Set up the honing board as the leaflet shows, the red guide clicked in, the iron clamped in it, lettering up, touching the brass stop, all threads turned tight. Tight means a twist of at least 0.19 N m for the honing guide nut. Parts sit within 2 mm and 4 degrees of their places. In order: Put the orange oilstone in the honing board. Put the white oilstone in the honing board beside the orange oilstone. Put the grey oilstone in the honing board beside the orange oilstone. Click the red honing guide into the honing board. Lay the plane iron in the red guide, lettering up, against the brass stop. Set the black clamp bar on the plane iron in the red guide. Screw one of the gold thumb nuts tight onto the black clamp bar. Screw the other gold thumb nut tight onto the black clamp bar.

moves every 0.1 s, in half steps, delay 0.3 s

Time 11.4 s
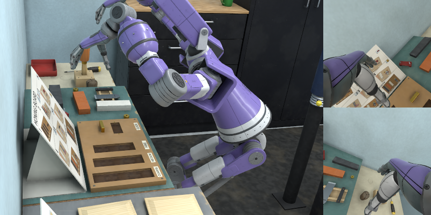C527 R457624706500600500400500500096t515488623i521606624m504606625r487607622e518619757 L455630581500600500600500500096t515512623i521394624m504394625r487393622e522625537

hold
R500494500 L500494500e494504501
R503480499e485500494 L502480501e480506508
R503462499e478492490 L502462501e471500514
R500450500500500500500e477482487 L500450500e468490519
R500440500e483468486 L500442500499500502500e468482522
R500444500e486466485 L500444500e473478522
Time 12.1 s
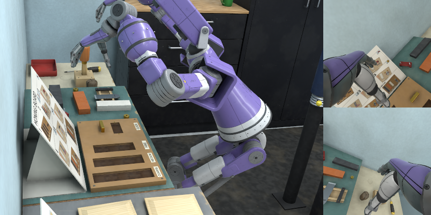C527 R458620706500600500400500500096t515488623i521606624m504606625r487607622e515618756 L456625581500600500600500500096t515512623i521394624m504394625r487393622e519625538

R500452500e491466489 L500450500500500500500e475478522
R497460501e493470493 L498460499e479480520
R497476501e497476498 L497476501e484488516
Re495490497 L497492501498500499500e489498509
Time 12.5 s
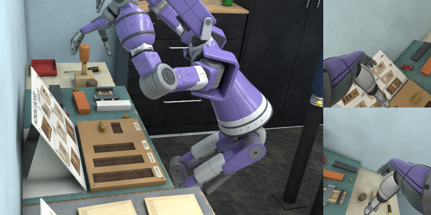C527 R458609706500600500400500500096t515488623i521606624m504606625r487607622e512611753 L456614581499600500600501500096t515512623i521394624m504394625r487393622e513621543

hold
hold
hold
hold
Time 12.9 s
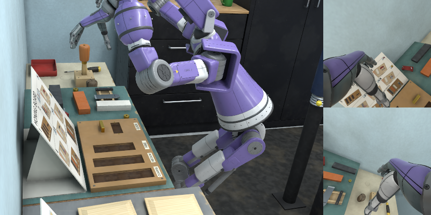C527 R457606706500600500400500500096t515488623i521606624m504606625r487607622e512608753 L455611581500600500600500500096t515512623i521394624m504394625r487393622e511620544

hold
Rr500497501
Ri501500500m501500500r500476499
Ri502500500m502500500r501442481
Ri502500500r502442455
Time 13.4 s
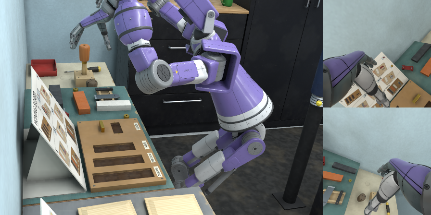C527 R457606706500600500400500500096t515488623i521606624m504606625r487606622e512609752 L455611581500600500600500500096t515512623i521394624m504394625r487393622e511620545

Rr503465451
hold
hold
Rr500500495
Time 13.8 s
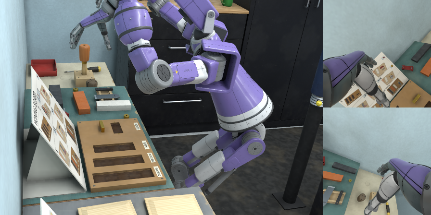C527 R458606706500600500400500500096t515488623i523605624m506606625r490540580e512609752 L455611581500600500600500500096t515512623i521394624m504394625r487393622e511620545

Rr500501496
R499502497498500499500
R500504490494500498500
R499508480488502497500e498500499
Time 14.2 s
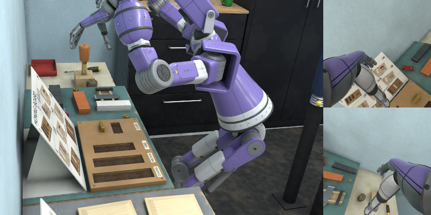C527 R458606706500600500400500500096t515488623i523606624m506606625r490540567e512609752 L455611581500600500600500500096t515512623i521394624m504394625r487393622e511620545

R499512470482502495500
R499516463477502491500e498500499
R503518453472504488500e498502499
R506518446465506483500e498502499
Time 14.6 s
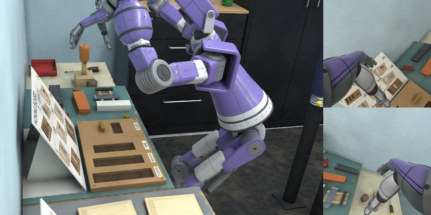C527 R457607702502600492400502501096t515488623i523606624m506606625r490540566e511609752 L455611581500600500600500500096t515512623i521394624m504394625r487393622e511620545

R507518437460508480500e499508502
R510518432454512476500e499508502
R515516425449516468500e499508502
R520512421445518460500e497510501
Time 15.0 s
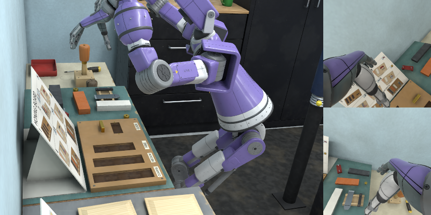C527 R459610692511596473401512503096t515488623i523606624m506606625r490540566e511610752 L455611581500600500600500500096t515512623i521394624m504394625r487393622e511620545

R522506418439522451500e496512499
R522502418437528440500e498518503
R521492420435532431500e496514499
R518484428438534424500e496514499
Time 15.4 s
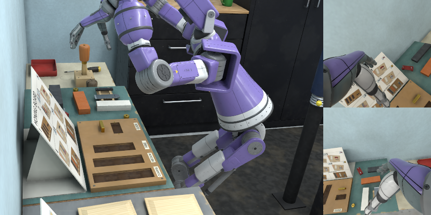C527 R463612673529571435409541505096t515488623i523606624m506606625r490540566e510612752 L455611581500600500600500500096t515512623i521394624m504394625r487393622e511620545

R511478435439536412500e496516499
R501470442440538400500e497514501
R490470452442542387500e497516501
R476472461444542377500e497520501
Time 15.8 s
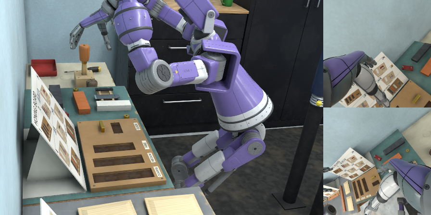C527 R467608658535525410437578498096t515488623i523606624m506606625r490540566e510614752 L455611581500600500600500500096t515512623i521394624m504394625r487393622e511620545

R463480472447540369500e496520502
R450488480450538361500e498518503
R449496489454534355500e502510504 Le498502499
R465498495460526356500e507498507 Le497502501
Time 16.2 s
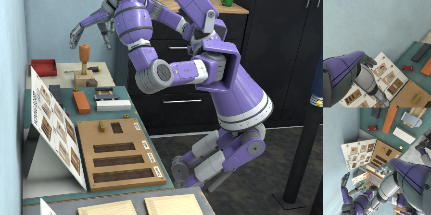C527 R462600648496465406517592465096t515488623i523606624m506606625r490540566e509618752 L455611581500600500600500500096t515512623i521394624m504394625r487393622e511620544

R483494496464520354500e515482510 Le500500500
R499498497466514355500e520472514 Le498500499
R503510499466512351500
R494520501466514351500e519472511
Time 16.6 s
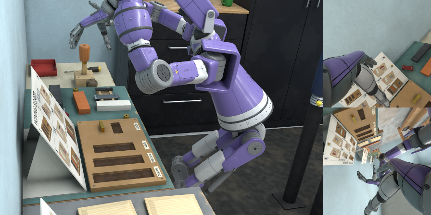C527 R452599647442474423573526437096t515488623i523606624m506606625r490540566e510618753 L455611581500600500600500500096t515512623i521394624m504394625r487393622e511620545

R462528498466526365500e506476499
R426538495474542393500
R407554494487550420500
R408564500496552434500
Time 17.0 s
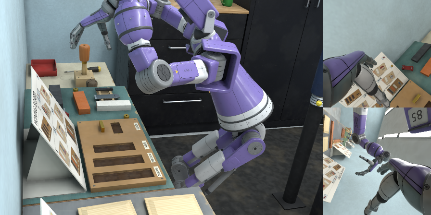C527 R449604647432526432545441433096t515488623i523606624m506606625r490540566e513612755 L455611581500600500600500500096t515512623i521394624m504394625r487393622e511620545

R420576503501550438500e466504465
R441578505505546440500e468508466
R458588508506544441500
R474586509508540445500
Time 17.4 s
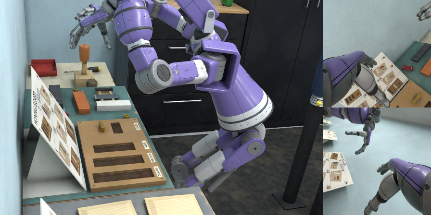C527 R433616647433555451492428431096t515488623i523606624m506606625r490540566e508611750 L455611581500600500600500500096t515512623i521394624m504394625r487393622e511620545

R486586510512536447500e474508467
R499580509512532450500e477506470
R510576510513530453500e479508471
R516568511514526459500e482504473
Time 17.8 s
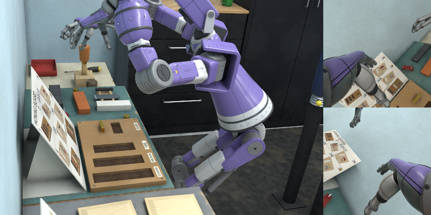C527 R426637650453584474440448439096t515488623i523606624m506606625r490540566e501613742 L455611581500600500600500500096t515512623i521394624m504394625r487393622e511620545

R523560509514522461500e482508473
R525550510514520466500
R526542508513516470500
R524534507511512476500
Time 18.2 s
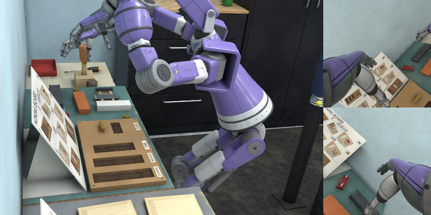C527 R430652653478597489418475449096t515488623i523606624m506606625r490540566e498614737 L455611581500600500600500500096t515512623i521394624m504394625r487393622e511620545

R520526506508510481500
R517520504506508485500e492506487
R512514503505506489500e494508491
hold
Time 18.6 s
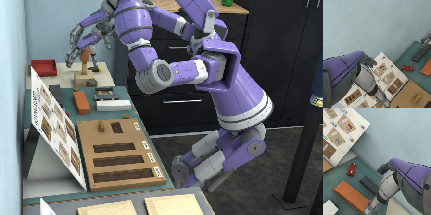C527 R435659654493600497411493455096t515488623i523606624m506606625r490540566e496615734 L455611581500600500600500500096t515512623i521394624m504394625r487393622e511620545

R502500501501500498500
hold
R500500500
hold
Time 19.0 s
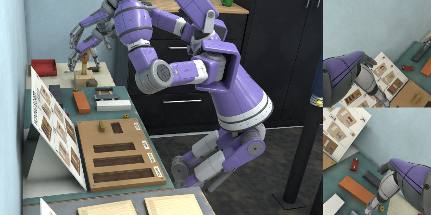C527 R437661655500600500409500458096t515488623i523606624m506606625r490540566e495616732 L455611581500600500600500500096t515512623i521394624m504394625r487393622e511620545

R498502496t500504501i500493501m500496500 L502502497500504500500t500497501i500503501m500504500r500504500
R492500483500502500500t500509501i500487501m500491500 L512504486500512500500t500491501i500509501m500509500r500510500e522502479
R486510471500504500500t500511501i500486500m500488500 L523508474500522500500t500488501i500511501m500512500r500512500e540502462
R488542472500506500500t500512500i501496500m500488500 L530512463500532500500t500488500i500512500m500512500r500512500e558502455
R491574482500506500500t500505500i501497500m500495500 L533514459501536498500t500489500i500511500m500512500r500512500e559506456
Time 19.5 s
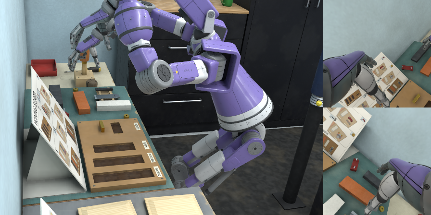C527 R436661654500600500409500459092t515492624i523597626m506602625r490540566e494615731 L456611580500600500600500496094t515508624i521399626m504398625r488398622e512620543

R494592491500508500500t500502500m501500500 L533514459503538499500t500488500i500511500m500512500r500512500e554512460
R496596495502508501500t500510500i499493500m500496499r500500498 L534514461503538499500t500487500i500511500m500512500r500512500
R498596496502506501500t500501500i500499500m500499500r500500499 L534514458500538500500t500489500i500511500m500512500r500512500
R498582496499506502500t500499500i500501500m500498500r500500501 L534514458500538500500t500490500i500512500m500512500r500512500
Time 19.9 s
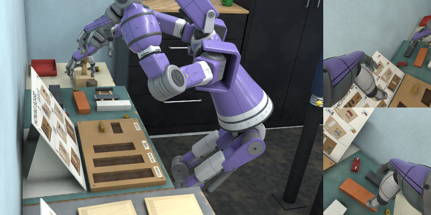C527 R434674650500600500407500463074t515502624i524590625m506592625r490540566e492621726 L463614572500600500596500472063t515492624i521415626m504414625r488415622e524621535

R499562497t500497500r500500501e497530493 L535514459500538500500t500491500i500506500m500505500r500505500
R499538497 L535514459501538498500t500497500i500505500m500504500r500504500
R500516500 L534514461501538498500t500497500
L532514461500536500500t500496499i500505499m500503499
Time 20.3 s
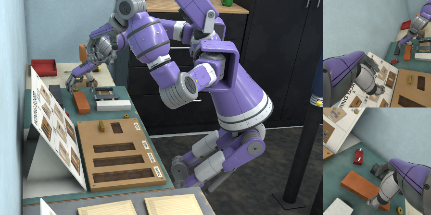C527 R434691649500600500406500467070t515504624i524589625m506590625r490540566e491630724 L470617564499600500585501448035t515479625i521428626m504428625r488428622e532625530

L529512464500532500500t499500500i500501500m500501500
L523510470498526499500t500499500
L513506485498514499500
hold
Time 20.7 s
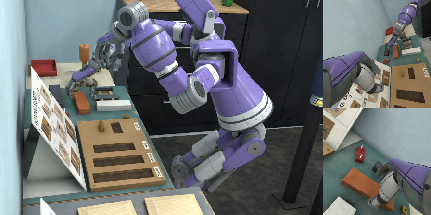C527 R434693649500600500406500467070t515505624i524589625m506590625r490540566e490631724 L476620556499600501569501428029t515475624i521432625m504431625r488430622e539626527

hold
R500514500t500501500i500499500m500499500
R500528500501500498500t500504500i500498500m500498500
R500536500t501518499i499491500m500492499r500500498
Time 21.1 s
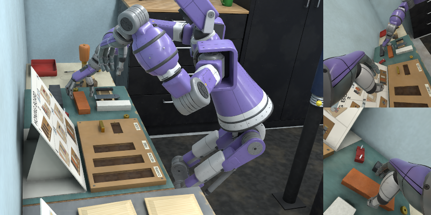C527 R434693649500600500406500467070t515505624i524589625m506590625r490540566e490631724 L478620554500600500565500424029t515475624i521431626m504431625r488430622e540626527

R500534500t500503500i500498500m500498500r500500499
R500522500t499497500m500500501r500500501
Rt499492500r500500501
Rt500496500
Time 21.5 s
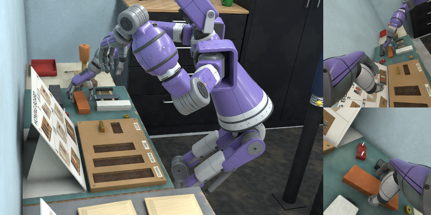C527 R434699649501600500406501467054t516515624i523583625m506584625r490540565e490634723 L478620554500600500565500424029t515475624i521431626m504431625r488430622e539626527

Rt500499500
Rt500503500i500497500m500497500
Rt500509500i500491500m500491500
Rt500512500i500488500m500488500
Rt500511500i500488500m500487499
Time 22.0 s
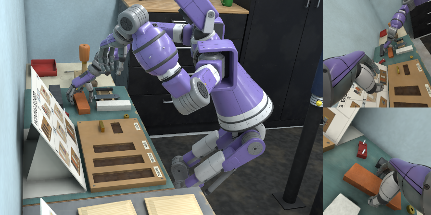C527 R434700649500600500406501467063t515508624i524586625m506586626r490540566e490635723 L478620554500600500565500424029t515475624i521431626m504431625r488430622e539626527

Rt500502500i500498500m500495500
Rt501509498i499496499m500495498r500500499
R502500501t501521496i499491498m500491497r500500497
Rt502529493i499486497m499486495
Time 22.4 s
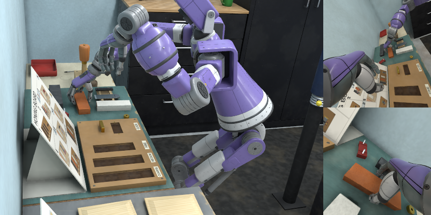C527 R434700649500600500406500467046t515515625i524577626m506577626r490540566e490635723 L478620554500600500565500424029t515475624i521431626m504431625r488430622e539626527

R500496500t502527493r500500497
R500480500t502529493i498484497m499484495r500500497
R502458501
R507424500r500500497e502454511
R520402499e504446515
